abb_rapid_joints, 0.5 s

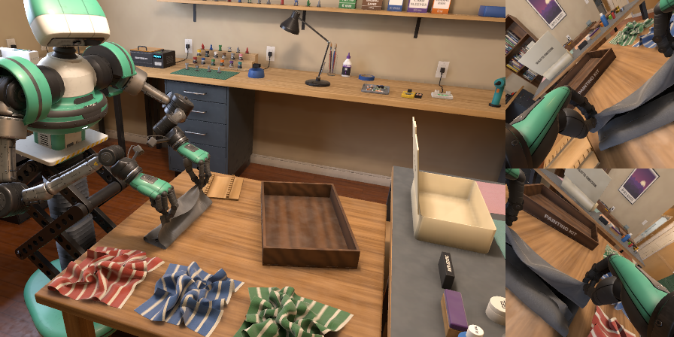R joints 12 23 -12 124 11 -72 17, 513 -180 833, 21 3 -98, 97 11 21, 0, tips 17 44 122, 23 56 125, 6 54 123, -10 43 56, -22 42 51. L joints 57 35 -70 117 12 -78 68, 512 31 834, 21 -3 -98, -97 10 -21, 0, tips 15 -40 123, 23 -52 125, 7 -52 124, -10 -43 56, -22 -42 51. Torso joints 216. Base. Camera 1040 -1003 1425, -29 86 -42, 94 34 4
T_ROB_R: MoveAbsJ [11.7,22.5,-11.7,124.5,11.4,-72.5,17.4], vmax, fine, tool0;
T_ROB_R: g_MoveTo 0.0;
T_ROB_R: Set_thumb [16.5,44.1,122.0];
T_ROB_R: Set_index [23.2,55.9,124.6];
T_ROB_R: Set_middle [6.1,53.7,123.5];
T_ROB_R: Set_ring [-10.4,42.6,56.2];
T_ROB_R: Set_little [-21.9,42.1,51.1];
T_ROB_L: MoveAbsJ [56.8,35.2,-69.7,116.7,12.2,-78.4,68.0], vmax, fine, tool0;
T_ROB_L: g_MoveTo 0.0;
T_ROB_L: Set_thumb [15.5,-40.3,122.8];
T_ROB_L: Set_index [23.0,-52.5,125.4];
T_ROB_L: Set_middle [6.9,-52.0,124.2];
T_ROB_L: Set_ring [-10.4,-42.6,56.0];
T_ROB_L: Set_little [-21.9,-42.0,51.1];
Set_torso [216.4];
Set_base [0.0,0.0,0.0];

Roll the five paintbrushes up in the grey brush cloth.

T_ROB_R: MoveAbsJ [2.4,23.8,-10.4,130.5,8.7,-68.0,18.9], vmax, fine, tool0;
T_ROB_R: Set_thumb [17.5,58.1,115.9];
T_ROB_R: Set_index [21.6,47.2,121.3];
T_ROB_R: Set_middle [5.7,47.1,120.2];
T_ROB_R: Set_ring [-10.7,42.9,56.1];
T_ROB_R: Set_little [-21.2,41.9,51.1];
T_ROB_L: MoveAbsJ [53.8,37.6,-72.9,122.4,5.9,-79.7,72.5], vmax, fine, tool0;
T_ROB_L: Set_thumb [17.2,-57.3,115.8];
T_ROB_L: Set_index [21.6,-42.9,121.8];
T_ROB_L: Set_middle [5.3,-44.4,120.8];
T_ROB_L: Set_ring [-10.7,-43.1,56.3];
T_ROB_L: Set_little [-21.3,-41.6,51.7];
Set_base [0.0,0.1,0.0];
